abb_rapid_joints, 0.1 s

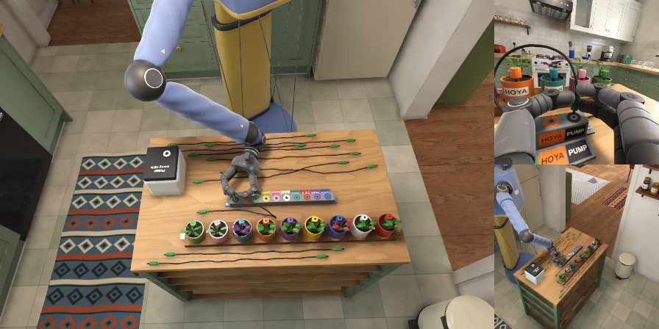R joints 70 50 -126 102 -24 -112 -108, 715 -553 965, 64 -77 -3, -77 -64 4, 2, tips 0 -14 158, 15 8 160, -15 13 161. Torso joints 922. Base. Camera 1196 -734 2071, -45 23 -87, 52 85 -4
MoveAbsJ [69.5,50.4,-126.0,102.0,-23.9,-111.9,-107.7], vmax, fine, tool0;
g_MoveTo 2.0;
Set_thumb [0.0,-14.2,158.3];
Set_index [15.2,7.9,159.8];
Set_middle [-15.2,12.7,161.0];
Set_torso [922.2];
Set_base [0.0,0.0,0.0];

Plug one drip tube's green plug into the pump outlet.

MoveAbsJ [69.4,49.9,-126.5,101.2,-24.3,-111.8,-107.6], vmax, fine, tool0;
g_MoveTo 0.0;
Set_thumb [0.0,3.4,147.4];
Set_index [15.2,-5.7,151.5];
Set_middle [-15.2,-4.0,151.5];
